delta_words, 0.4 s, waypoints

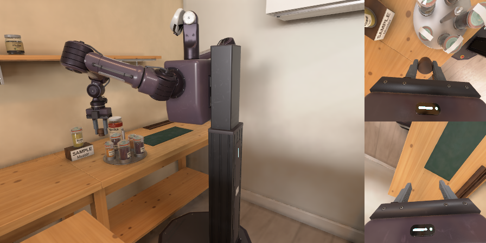R 59 259 1626, 0 100 0, -99 0 13, 73. L -413 315 1067, 0 100 0, 99 0 -13, 36. Base. Camera 494, -1 25 97, 100 3 0

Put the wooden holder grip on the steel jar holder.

R right 0 tipaway 0 L right 55 up 34 away 82 ccw 29 close 9 B500500500
